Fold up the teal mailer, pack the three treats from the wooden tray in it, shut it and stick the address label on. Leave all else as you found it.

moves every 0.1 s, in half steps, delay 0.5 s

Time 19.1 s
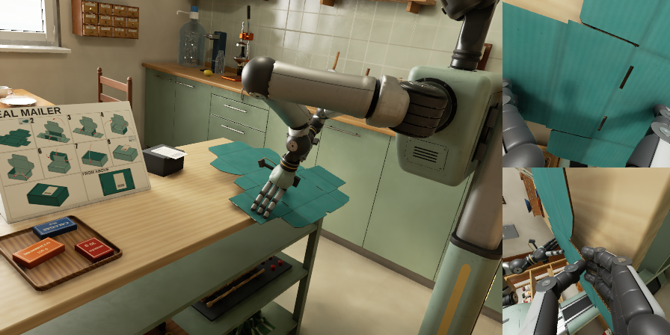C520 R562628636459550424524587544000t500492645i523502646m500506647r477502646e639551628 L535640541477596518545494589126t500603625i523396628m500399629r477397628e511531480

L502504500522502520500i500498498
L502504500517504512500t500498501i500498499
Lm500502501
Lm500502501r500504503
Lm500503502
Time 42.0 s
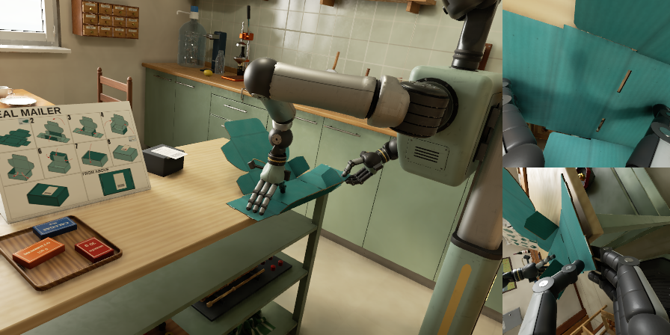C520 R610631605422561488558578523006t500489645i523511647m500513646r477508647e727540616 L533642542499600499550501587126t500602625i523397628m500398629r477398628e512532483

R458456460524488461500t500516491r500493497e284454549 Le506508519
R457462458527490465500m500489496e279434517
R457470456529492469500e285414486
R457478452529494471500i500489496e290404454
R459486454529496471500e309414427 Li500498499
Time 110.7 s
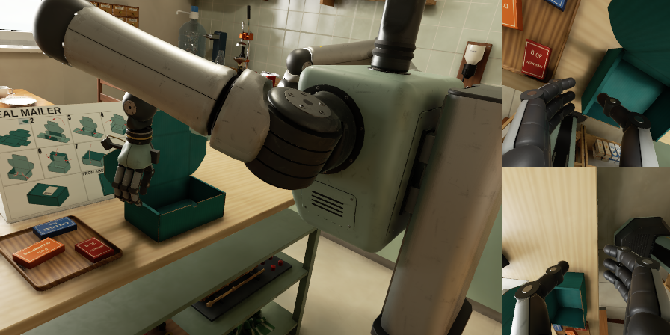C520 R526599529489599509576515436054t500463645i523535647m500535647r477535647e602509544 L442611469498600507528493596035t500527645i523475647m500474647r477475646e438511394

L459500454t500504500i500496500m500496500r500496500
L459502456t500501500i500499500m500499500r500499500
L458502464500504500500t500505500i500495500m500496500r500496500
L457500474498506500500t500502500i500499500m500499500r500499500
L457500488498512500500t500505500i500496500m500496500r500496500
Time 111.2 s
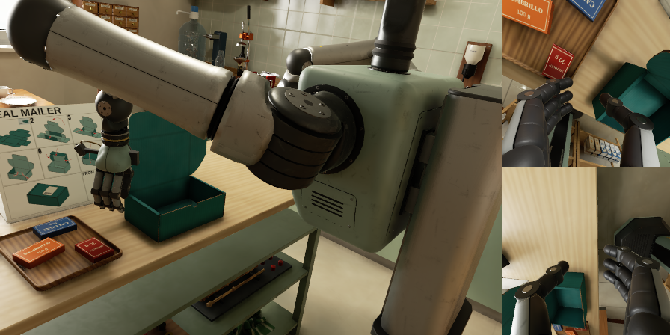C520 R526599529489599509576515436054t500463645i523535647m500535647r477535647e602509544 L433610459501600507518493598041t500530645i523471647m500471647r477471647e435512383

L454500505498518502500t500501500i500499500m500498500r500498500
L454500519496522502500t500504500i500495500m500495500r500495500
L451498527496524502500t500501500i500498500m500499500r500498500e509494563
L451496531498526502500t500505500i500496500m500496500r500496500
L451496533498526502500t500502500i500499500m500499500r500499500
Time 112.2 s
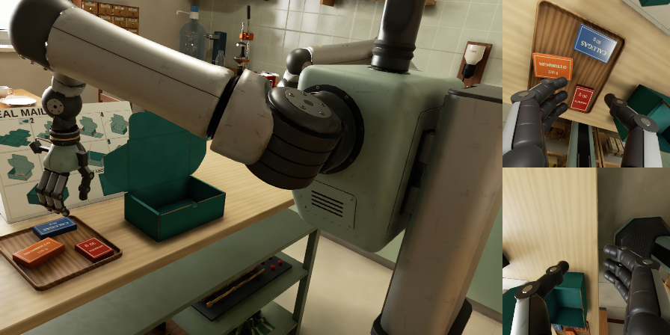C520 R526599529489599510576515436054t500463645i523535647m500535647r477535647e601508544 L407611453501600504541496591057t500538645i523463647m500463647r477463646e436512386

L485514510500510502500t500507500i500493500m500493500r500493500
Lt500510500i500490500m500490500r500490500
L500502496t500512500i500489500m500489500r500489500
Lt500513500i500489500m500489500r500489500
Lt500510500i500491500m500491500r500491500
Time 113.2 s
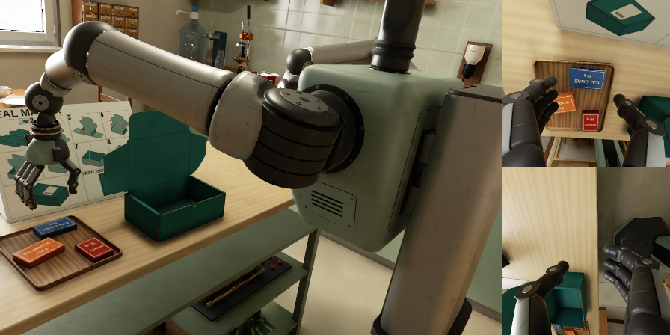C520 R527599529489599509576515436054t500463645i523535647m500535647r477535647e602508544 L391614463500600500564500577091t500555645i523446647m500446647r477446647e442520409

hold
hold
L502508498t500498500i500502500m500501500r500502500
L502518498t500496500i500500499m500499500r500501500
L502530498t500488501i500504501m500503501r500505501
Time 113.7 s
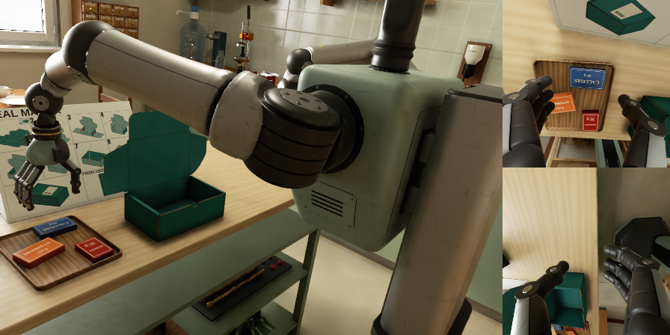C520 R526599529489599509576515436054t500463645i523535647m500535647r477535647e602508544 L391615463500600500564500577101t500560645i523441647m500441647r477442647e441520409

L502538498t500497500i500501500m500501500r500502500
L502542500t500498500i500505500m500505499r500504500
L500542500498502500500i500505499m500507499r500503499
L500542498m500508499r500504499
L502540498t500499500i500505500m500504500r500504500
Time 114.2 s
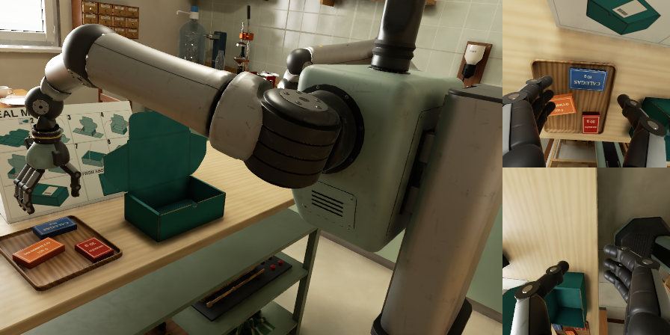C520 R527599529489599509576515436054t500463645i523535647m500535647r477535647e602508544 L391617463500600500564500577099t500558645i523442647m500441647r477443647e441521409

L502530496t500498499m500503500r500504500
L502520496t500497499
L499508488t500496500
L498502482i500503500m500503500r500503500
L496498476t500495500i500503500m500503500r500503500
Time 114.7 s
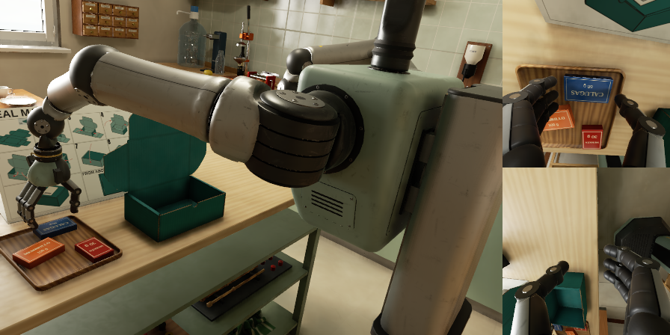C520 R526599529489599509576515436054t500463645i523535647m500535647r477535647e602508544 L391629463500600499565500576087t500554645i523448646m500450646r477449646e442529412

L496498478t500495500i500504500m500504500r500504500
L498490484t500499500i500499500m500499500r500499500
L501480492t500501500i500497500m500497500r500497500
L502472498t500503500i500495500m500495500r500495500
L504470500t500501500i500498500m500498500r500498500
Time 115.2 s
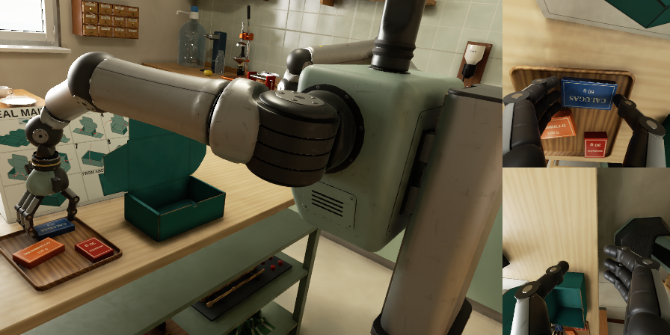C520 R527599529488599509576515436054t500463645i523535647m500535647r477535647e602508544 L390633461500600499565500576081t500551645i523452647m500453647r477453646e442532412

L504472500t500504500i500496500m500496500r500496500
L502472500t500501500i500499500m500499500r500499500
L504478498t500504500i500496500m500496500r500496500
L504482498t500507500i500494500m500494500r500494500
Lt500506500
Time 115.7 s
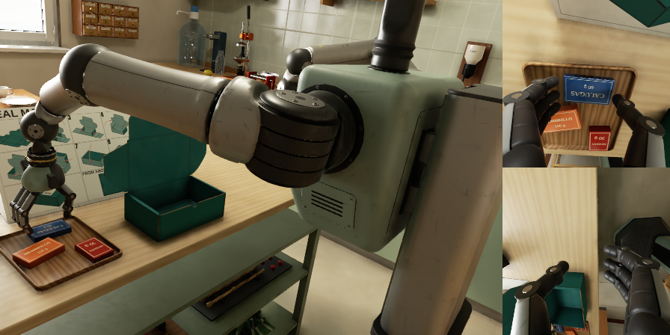C520 R526599529489599509576515436054t500463645i523535647m500535647r477535647e602508544 L389629459500600499565500576082t500551645i523451647m500451647r477451646e440529408

hold
hold
hold
L502512496
L502526496500502500500t500503500i500497500m500497500r500497500
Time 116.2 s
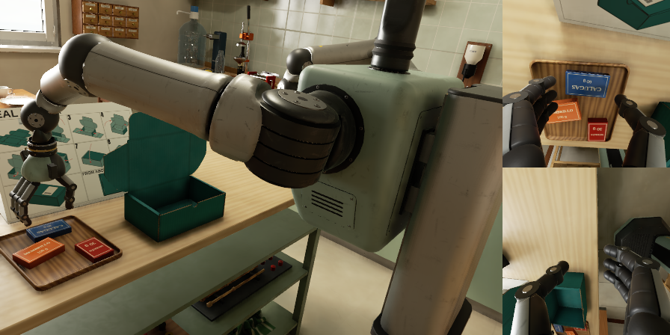C520 R526599529489599509576515436054t500463645i523535647m500535647r477535647e602508544 L390623460500600499565500576093t500556645i523445647m500445647r477445647e440525408

L500542496500504500500
L500548496i500498500m500498500r500498500
L502542498
L502530498t500497500i500501500m500501500r500502500
L502512498t500493500i500504500m500505500r500505500
L504502496t500490500i500508500m500508500r500508500
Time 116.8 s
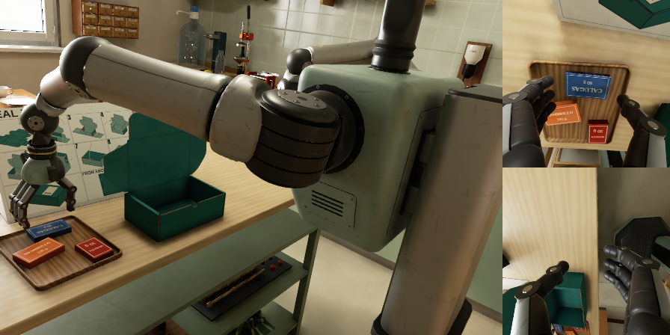C520 R527599529489599509576515436054t500463645i523535647m500535647r477535647e602508544 L390625459500600499565500576097t500558645i523443647m500443647r477443647e440526408

Lt500490500i500510500m500510500r500510500
Li500511500m500511500r500511500
Lt500502500i500504500m500500499r500501500
Lt500500501i500501500m500501500r500501500
Lt500489500i500503500m500504500r500505500
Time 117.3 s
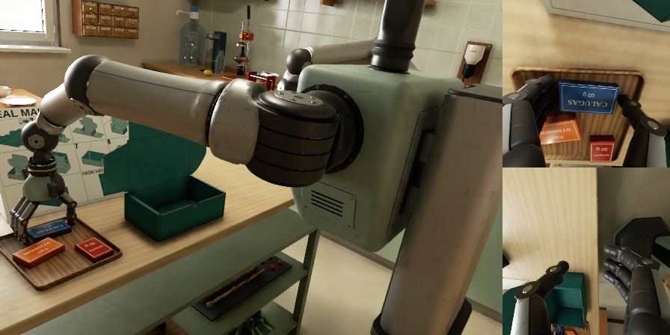C520 R526599529489599509576515436054t500463645i523535647m500535647r477535647e602508544 L389636459500600499566500575097t500558645i523442647m500443647r477443647e441533410

Lt500478499i500508500m500511500r500511500
Lt500477499i500509500m500512500r500512500
L502494498t500475498i500514500m500516500r500516500
L504470498i500514499r500516499
L506444495500496500500
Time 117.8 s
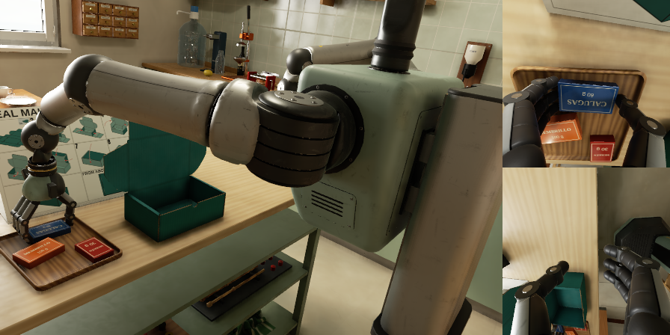C520 R526599529489599509576515436054t500463645i523535647m500535647r477535647e602508544 L389635459500600499566500575087t500555645i523451647m500450646r477450647e441533410

L517434490500476500500
L534436482500454500500
L548452475500434500500
L555468470500420500500
L557476470500416500500
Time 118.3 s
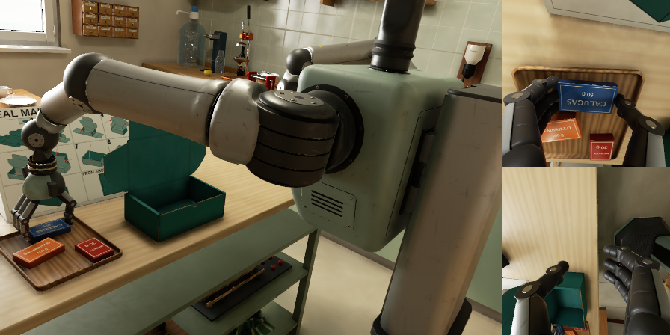C520 R526599529489599509576515436054t500463645i523535647m500535647r477535647e602508544 L389635459500600499566500575082t500552645i523452647m500452647r477452647e441531410

L557476472500414500500
L560476474500414500500e493488454
L562476473500412500500e498476460
L560476476500414500500e501476468
L560478482500420498500e504474479
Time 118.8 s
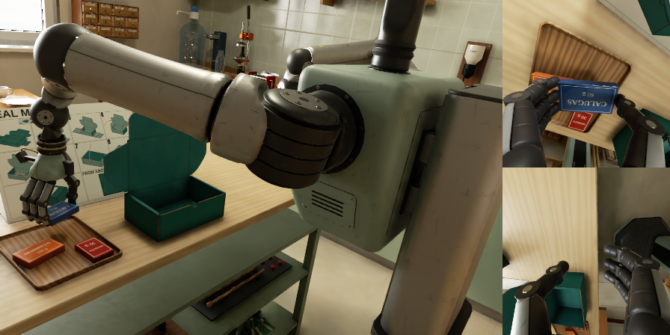C520 R527599529488599509576515436054t500463645i523535647m500535647r477535647e602509544 L399620455500600500525500597082t500552645i523452647m500452647r477452647e436521395

L566484511500442498500e505482510
L571490547500466500500e507494546
L578498576e512500573
L582500590500496498500e520500592
L584500594e531486599
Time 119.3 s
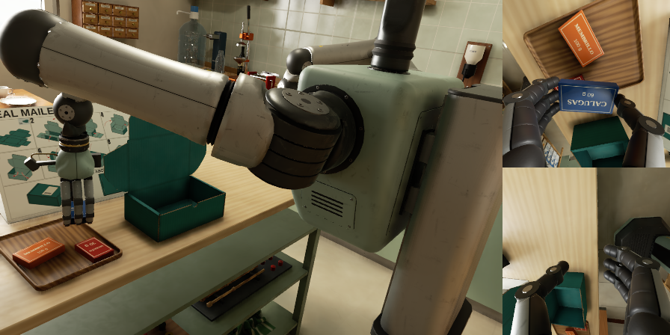C520 R526599529489599509576515436054t500463645i523535647m500535647r477535647e602509544 L413614449499600500454500589082t500552645i523452647m500452647r477452647e434517381

L584500592e539486601
L582498594
L582500592
L582500592
L582500592
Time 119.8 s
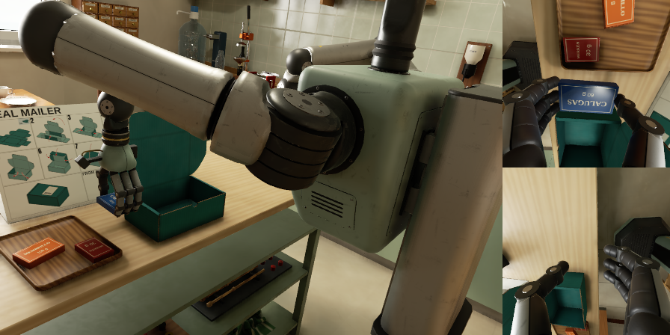C520 R526599529489599509576515436054t500463645i523535647m500535647r477535647e601509544 L432612459499600500424500565082t500552645i523452647m500452647r477452647e437514392

L580500592
L576502589
L560506574
L538508556
L517504530
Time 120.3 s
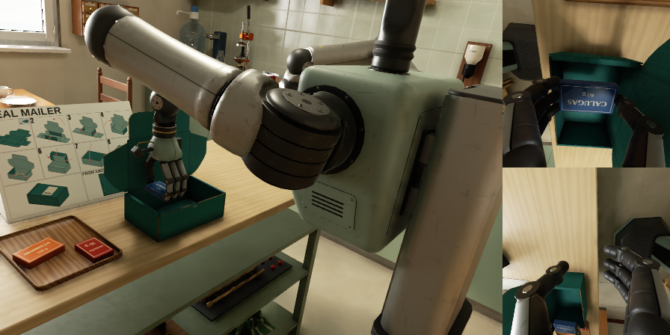C520 R527599529489599509576515436054t500463645i523535647m500535647r477535647e602509544 L456612488500600499424501565082t500552645i523452647m500452647r477452647e449514419

hold
hold
L500498496
L500500498
L498514498
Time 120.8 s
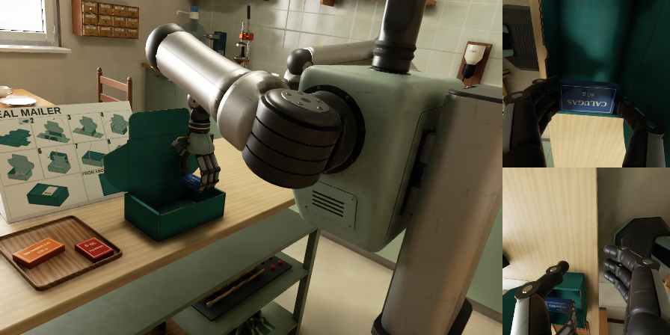C520 R527599529488599509576515436054t500463645i523535647m500535647r477535647e601509544 L474614510500600499424501565082t500552645i523452647m500452647r477452647e467519439

L496530496
L493548495500502500500
L493562495
L496568496
L500564498
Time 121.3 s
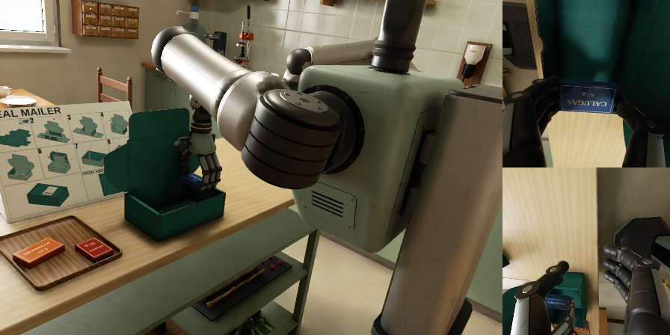C520 R526599529489599509576515436054t500463645i523535647m500535647r477535647e601509544 L474614512500600500424500565082t500552645i523452647m500452647r477452647e468519440

L500548496
L500532496t500481499i500509500m500510500r500511500
L500514496t500494500i500503500m500504500r500504500
L502504496t500501500i500499500m500499500r500499500
hold
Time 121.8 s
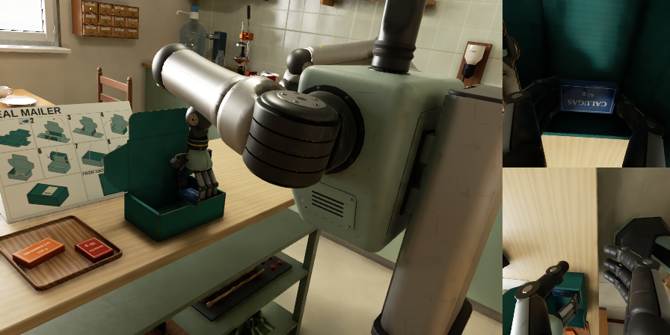C520 R526599529489599509576515436054t500463645i523535647m500535647r477535647e601509544 L473628512500600499425501566082t500552645i523452647m500452647r477452647e469528442

Li500499500m500499500r500499500
Lt500500501i500499500m500499500r500499500
Lt500502500i500497500m500497500r500497500
Lt500504500i500496500m500496500r500496500
hold
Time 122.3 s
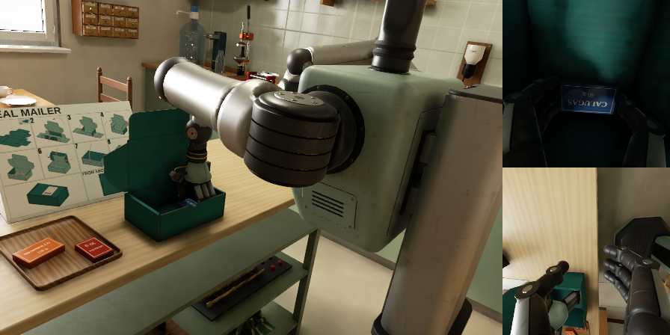C520 R527599529488599509576515436054t500463645i523535647m500535647r477535647e601509544 L473636511500600500425500566084t500554645i523452647m500452647r477452646e469533443

Lt500502500
L500496498t500499500
L500482498t500498500i500499500m500499500r500499500
L502466496
L502448496e498464496
L500434496t500499500
L500430496
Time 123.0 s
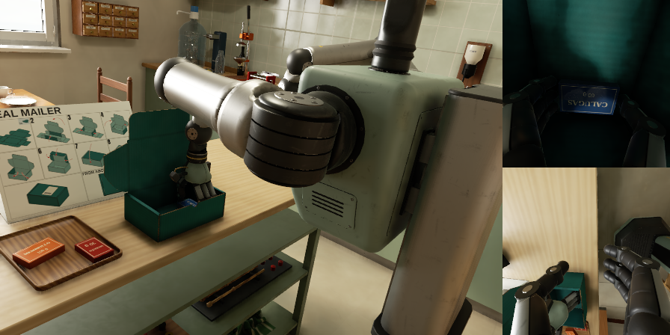C520 R527599529489599509576515436054t500463645i523535647m500535647r477535647e601509544 L473636511500600500425500566093t500558645i523447647m500447647r477447647e469533443

L499432490t500501500i500498500m500498500r500498500
L481438458
L462446424i500498500m500498500r500498500
L442466406500500500500
L431486403
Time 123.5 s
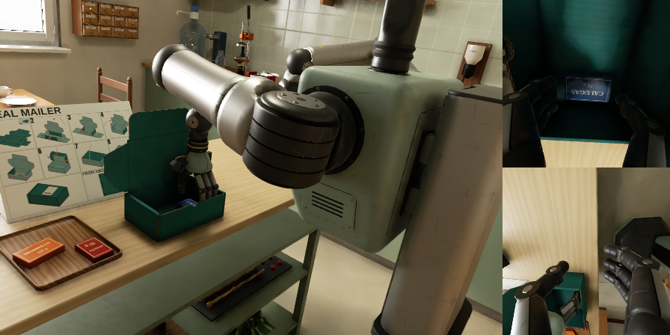C520 R527599529489599509576515436054t500463645i523535647m500535647r477535647e601509544 L473626511500600500425500566092t500557645i523447647m500447647r477447647e468526442

L428496403e439484416
L428498405
L428498403
L427498401
L426498403
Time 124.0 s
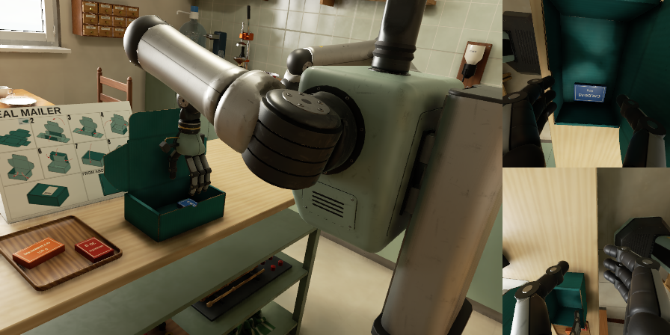C520 R527599529488599509576515436054t500463645i523535647m500535647r477535647e601509544 L465612498500600500425500566095t500557645i523445647m500445647r477445647e456515428

L426500403
L428502405500498500500e479496416
L432504407500494500500
L446510425500488500500
L462516444498482500500
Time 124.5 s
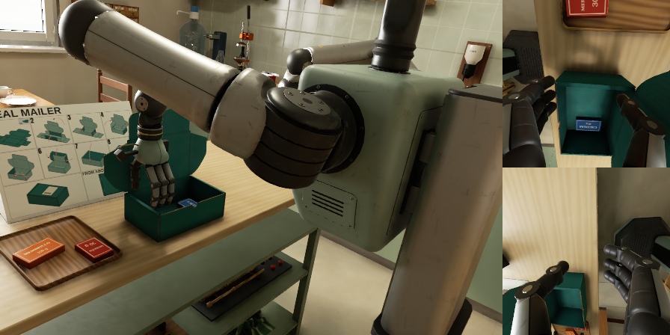C520 R527599529489599509576515436054t500463645i523535647m500535647r477535647e602509544 L445611473500600500425500566095t500557645i523445647m500445647r477445647e441512403

L481512470
L495504490
hold
L504498500500498500500
hold
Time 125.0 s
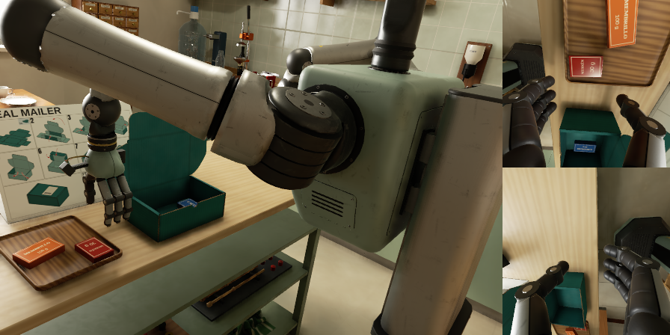C520 R526599529488599509576515436054t500463645i523535647m500535647r477535647e602509544 L427613449500600500422500562095t500557645i523445647m500445647r477445647e435512380

L502498498
hold
hold
L500498500
hold
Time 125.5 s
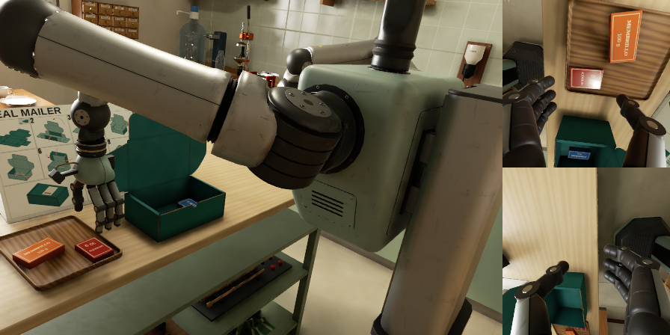C520 R526599529489599509576515436054t500463645i523535647m500535647r477535647e602508544 L424614445500600500418500558095t500557645i523445647m500445647r477445647e434514377

L502498500
hold
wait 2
L500508498t500499500
L500520498t500494500i500502500m500502500r500502500
L500532496t500498500i500501500m500501500r500501500
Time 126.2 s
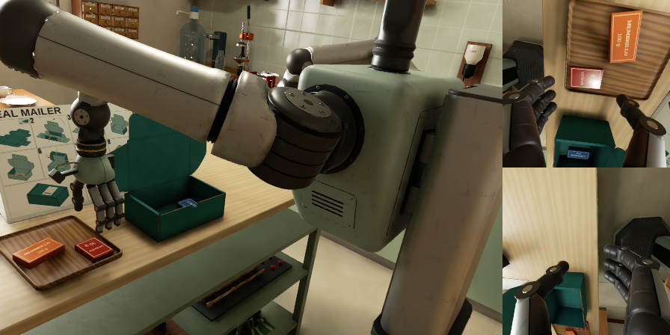C520 R526599529489599509576515436054t500463645i523535647m500535647r477535647e602508544 L424614445500600500418500557095t500557645i523445647m500445647r477445647e434514377

L500538496t500496500i500504500m500504500r500505500
L499540494i500505500m500505500r500505500
L500542496t500496500r500505500
L500542496t500498500i500505500m500505500r500505500
L500540496t500498500i500505500m500505500r500505500
L500532498t500498500i500505500m500505500r500504500
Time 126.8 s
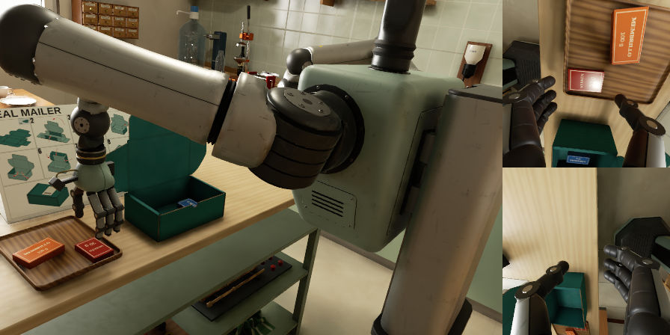C520 R526599529489599509576515436054t500463645i523535647m500535647r477535647e602508544 L424620445500600499418501558091t500554645i523446647m500446647r477446647e434516378

L498520500t500497500e501506514
L491508507t500496500
L479500512t500498500
L472500517t500495500i500504500m500504500r500504500
L474500517t500490500i500507500m500507500r500507500
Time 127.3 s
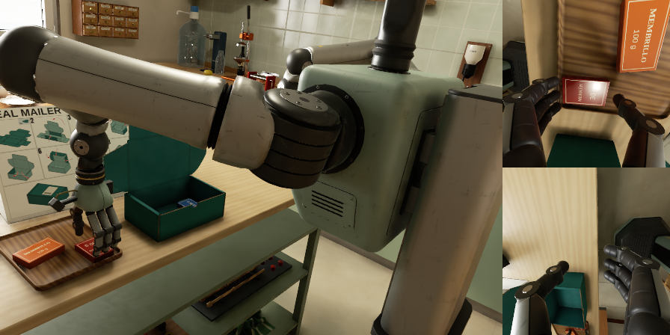C520 R526599529489599509576515436054t500463645i523535647m500535647r477535647e602508544 L423631444500600499418501557081t500551645i523453647m500453647r477453647e433522380

L485492510t500487499i500508500m500508500r500508500
L494480503i500505500m500505500
L500472498t500496500i500501500m500501500r500501500
L504470496t500502500r500499500
L504470496t500508500i500495500m500495500r500495500
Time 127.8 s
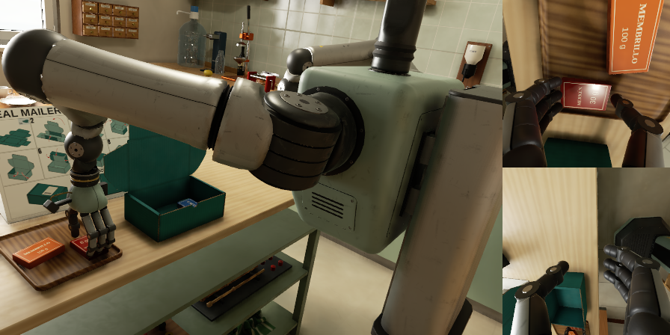C520 R527599529488599510576515436054t500463645i523535647m500535647r477535647e602509544 L419633447500600499418501557075t500548645i523455647m500455647r477455646e433524384

L504472498t500503500i500499500m500499500r500500501
L504478498t500505500i500497500m500497500r500498500
L502482498t500506500i500495500m500495500r500495500
L502488500t500510500i500491500m500492500r500491500
Lt500511500i500489500m500490500r500489500
